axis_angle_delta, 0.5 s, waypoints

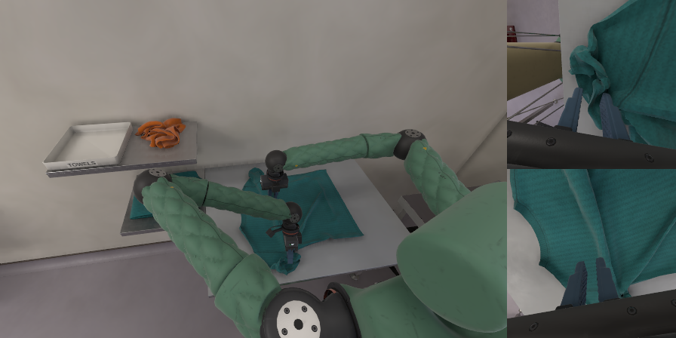R 648 172 172, 0 0 -100, 4 -100 0, 14. L 420 129 44, -41 0 -91, 90 -13 -40, 26. Base. Camera -29 343 966, 73 -9 -67, -11 -99 2

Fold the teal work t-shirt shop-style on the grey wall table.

right position: 0.1 0.1 -0.1; rotation: -0.05 0.06 1.00 1.0
left position: 0.0 -0.1 0.6; rotation: 0.23 -0.97 -0.07 0.4
base: 0.0 0.0 0.0
